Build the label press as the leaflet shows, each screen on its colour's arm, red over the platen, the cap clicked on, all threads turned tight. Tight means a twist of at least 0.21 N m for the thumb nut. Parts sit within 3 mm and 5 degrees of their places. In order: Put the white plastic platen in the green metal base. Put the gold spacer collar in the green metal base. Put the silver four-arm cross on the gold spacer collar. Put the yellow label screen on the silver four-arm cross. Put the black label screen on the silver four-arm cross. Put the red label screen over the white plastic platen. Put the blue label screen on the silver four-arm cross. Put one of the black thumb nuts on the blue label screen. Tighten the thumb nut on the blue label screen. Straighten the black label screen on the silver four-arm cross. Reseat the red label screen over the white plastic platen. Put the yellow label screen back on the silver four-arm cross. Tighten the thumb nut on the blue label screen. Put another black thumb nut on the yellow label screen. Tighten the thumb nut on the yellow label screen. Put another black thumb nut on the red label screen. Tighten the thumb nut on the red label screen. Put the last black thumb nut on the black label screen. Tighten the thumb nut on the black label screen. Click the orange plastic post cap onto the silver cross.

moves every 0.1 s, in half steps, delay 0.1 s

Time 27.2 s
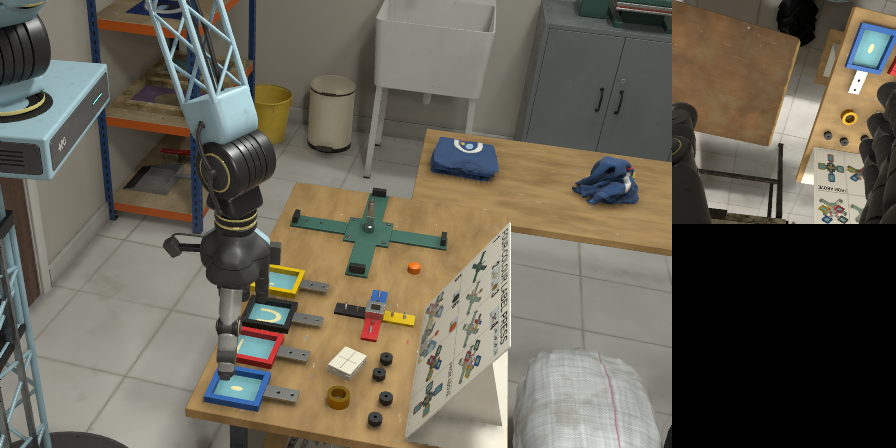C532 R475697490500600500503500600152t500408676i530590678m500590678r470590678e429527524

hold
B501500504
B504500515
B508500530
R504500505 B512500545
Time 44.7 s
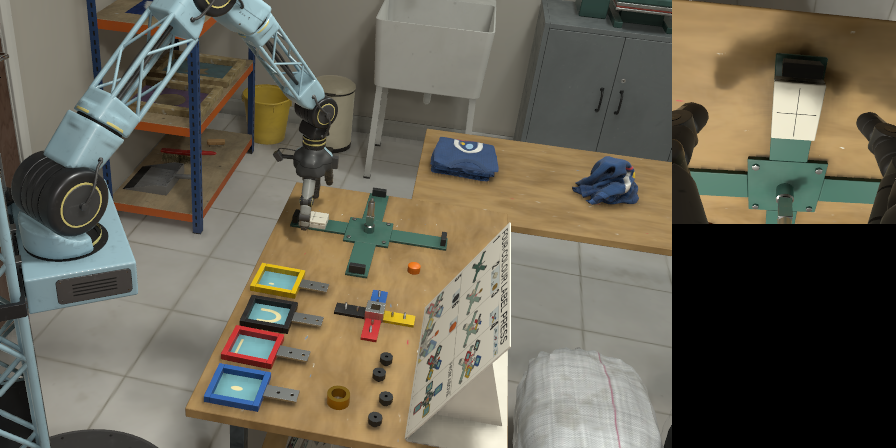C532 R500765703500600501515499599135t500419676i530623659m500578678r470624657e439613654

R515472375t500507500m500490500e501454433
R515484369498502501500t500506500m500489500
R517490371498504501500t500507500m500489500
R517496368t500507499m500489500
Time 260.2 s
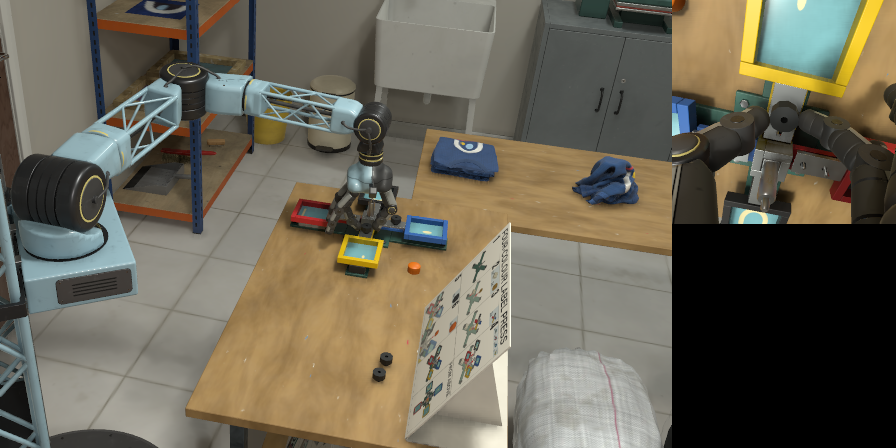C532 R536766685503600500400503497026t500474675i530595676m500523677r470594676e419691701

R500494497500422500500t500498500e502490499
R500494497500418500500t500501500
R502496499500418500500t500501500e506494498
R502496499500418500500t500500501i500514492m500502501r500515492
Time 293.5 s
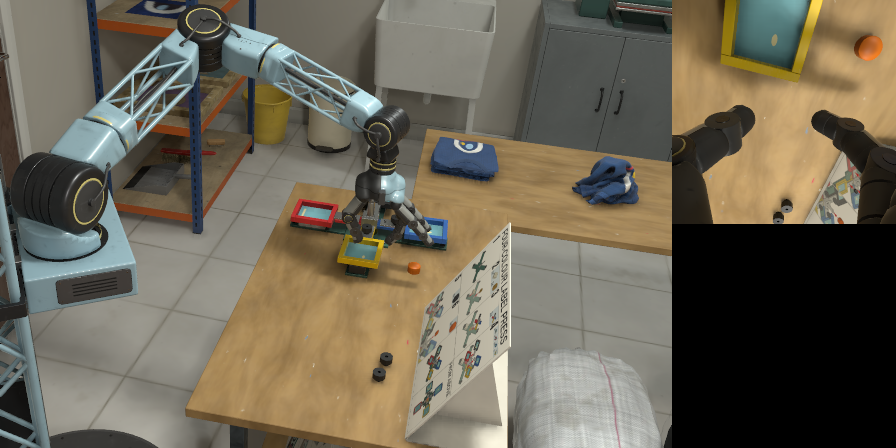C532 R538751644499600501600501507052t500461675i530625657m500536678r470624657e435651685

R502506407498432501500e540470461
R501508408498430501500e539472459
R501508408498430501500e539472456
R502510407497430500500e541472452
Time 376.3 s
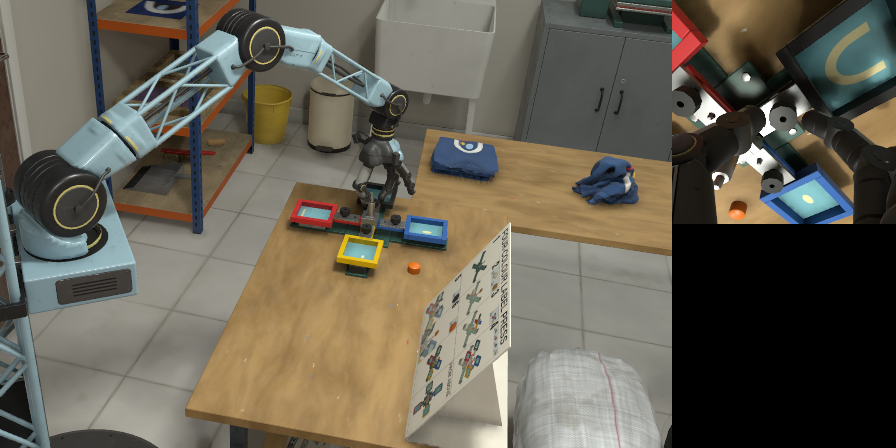C532 R542764719497600497570504571033t500471676i530613666m500527678r470613666e464642657

R500500500500402500500r500507495
R499500498500402500500m500501500
R500502500500402500500i500502498r500501499
R500502500500402500500
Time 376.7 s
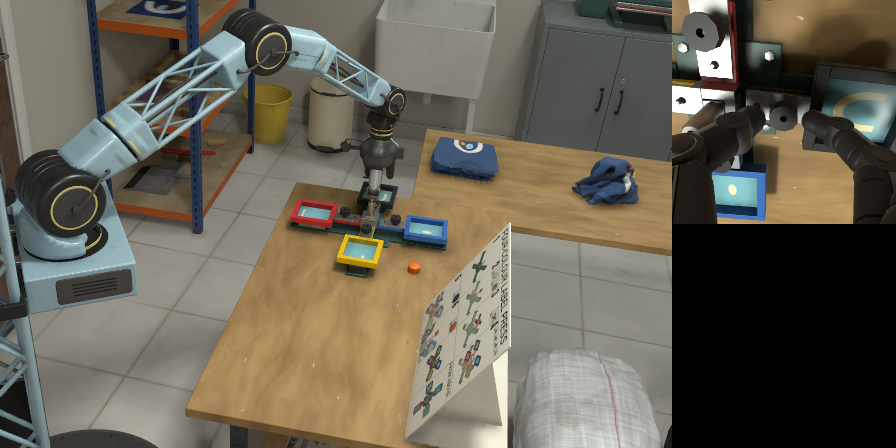C532 R542765719500600496506504600033t500471676i530623658m500527678r470624657e467641652

R500502500500424500500
R499500498500462500500
hold
R500500500
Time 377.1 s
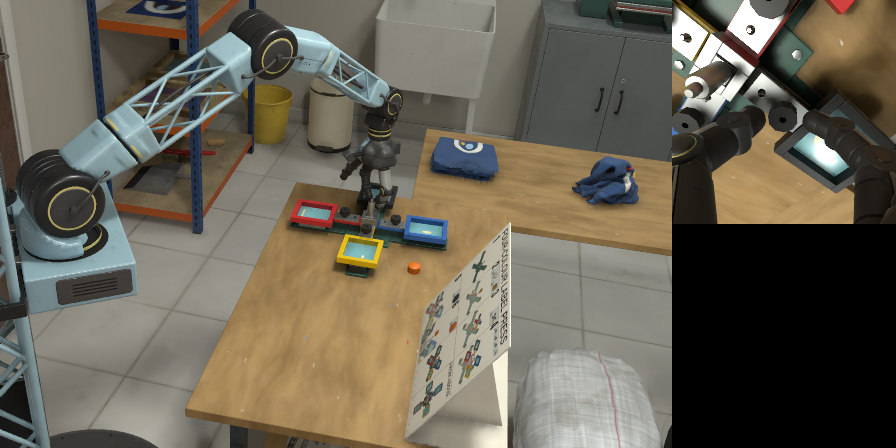C532 R542765719502600497454504589034t500471676i530624657m500528678r470623659e470640648

hold
hold
R499502498500462500500t500502500m500499500
R500504497498422501500t500505500m500496500
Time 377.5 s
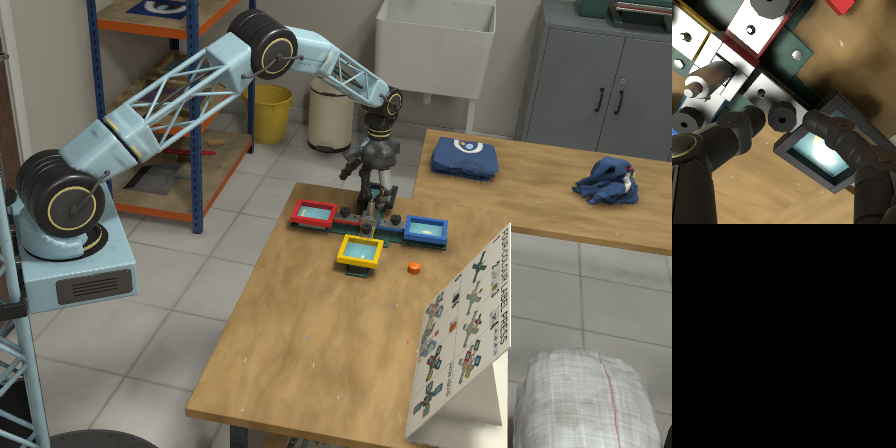C532 R542765719502600497454504589034t500471676i530624657m500528678r470623659e470640648

R500502497500426500500
R500500500500464500500t500505500m500496500
R498500501500496500500m500496500
R498500501500508500500t500501500m500499500
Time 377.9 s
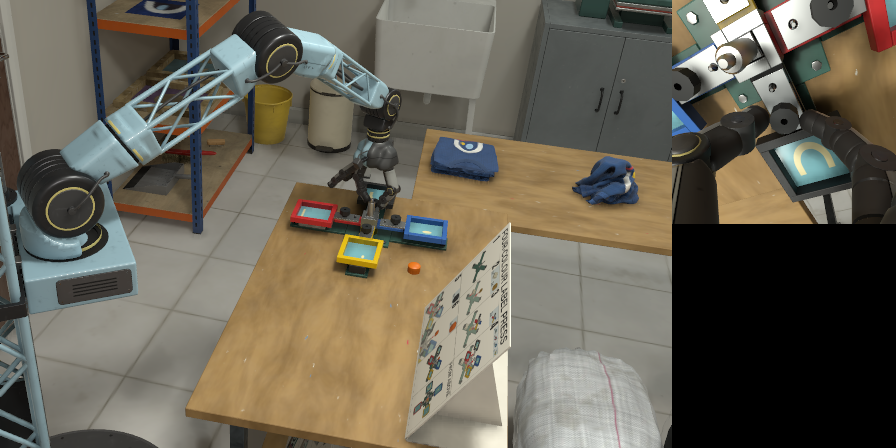C532 R542765719503600498421504562026t500475676i530624657m500524678r470623659e473640644

R498500501500518500500t500512496i500497503m500484495r500500499
R498500501500530500500t500522491i500493506m500469486r500496503
R501500502500550500500t500527488i500493506m500463481r500493506
R500500500500576500500t500524489i500492506m500468484r500493505
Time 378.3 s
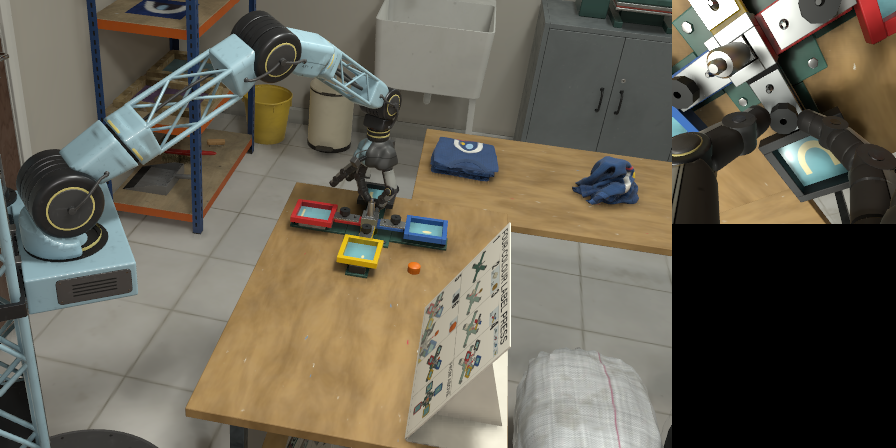C532 R542766719503600497430504571022t500476676i530622660m500521677r470619662e472640646

R500498500500592500500t500523491i500492506m500470486r500495504
R500498500502598499500t500521492i500492506m500471487r500495503
R500498500502598499500i500492505m500472488r500494504e477502532
R500498500500598500500t500520492i500492505m500473488
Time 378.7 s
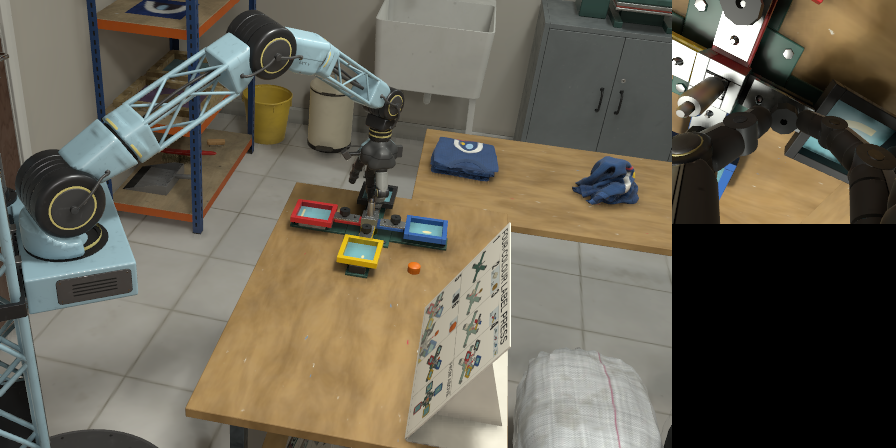C532 R542766719501600496484504599021t500477675i530612667m500521677r470611668e469641651

R498500501500598500500t500519493i500492505m500474489r500494503
R498500501500598500500t500518493i500492505m500475489
R498500501500598500500t500517493m500476490r500496502
R500500500500598500500t500517494r500494503
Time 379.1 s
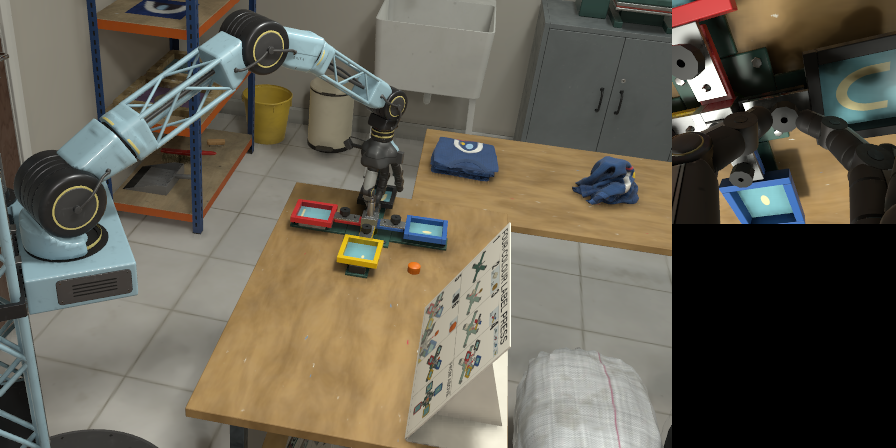C532 R542766719498600497552504585020t500477675i530603673m500521677r470603672e465642656

R500500500500598500500i500499500m500477491r500494503
R500500500500598500500
R500500500500598500500t500516494i500499500m500478491r500496501
R500500500502598499500i500497501r500497501
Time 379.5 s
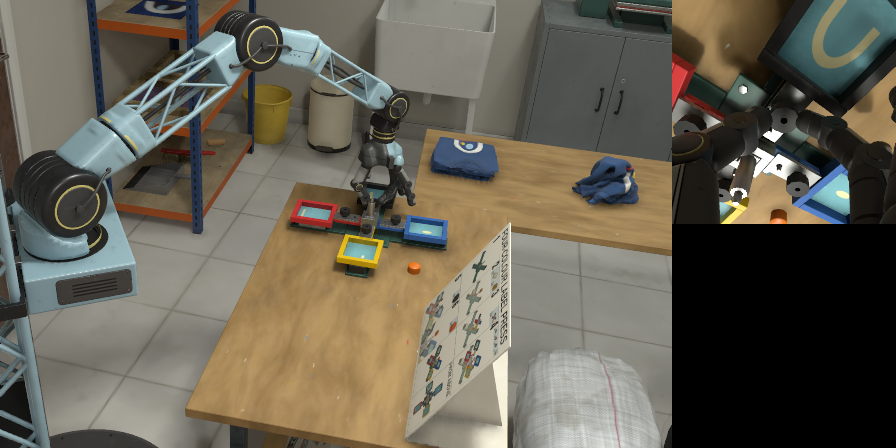C532 R542766718496600499595504530020t500477676i530599675m500521677r470598675e461643660

R500500500502598499500
R500500500500578500500i500497501m500479492
R501500502500540500500
hold
